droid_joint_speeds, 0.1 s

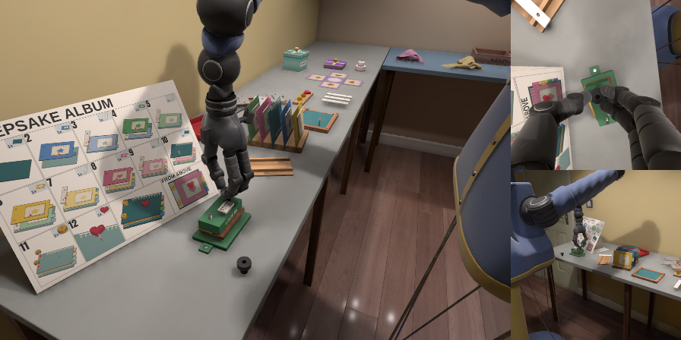R joints 113 12 -120 117 -58 10 33, 610 45 94, 0 -1 -100, -93 36 0, 14, tips 0 -19 176, 15 17 177, -15 18 177. Torso joints 661. Base. Camera 303 552 509, 36 -77 -54, -90 -43 1

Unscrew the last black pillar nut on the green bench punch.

[0.09, -0.09, -0.12, -0.01, 0.10, 0.03, -1.76, 1.00, 0.000, 0.000, 0.000, 0.000, 0.005, 0.009, 0.000, 0.000, 0.000, 0.001, 0.000, 0.000, 0.00]
